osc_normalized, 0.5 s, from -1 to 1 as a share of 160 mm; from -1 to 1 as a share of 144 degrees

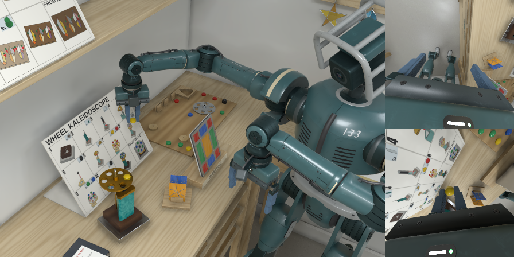R 361 -599 247, 0 0 -100, -87 49 0, 21. L 415 -31 339, 0 0 -100, 0 -100 0, 110. Base. Camera 1119 415 1145, -58 -55 -60, -72 69 6

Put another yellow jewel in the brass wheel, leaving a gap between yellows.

[0.703, 0.434, 0.084, 0.000, 0.000, 0.000, 0.73, 0.000, 0.000, 0.000, 0.000, 0.000, 0.000, -1.00, 0.000, 0.000, 0.000]
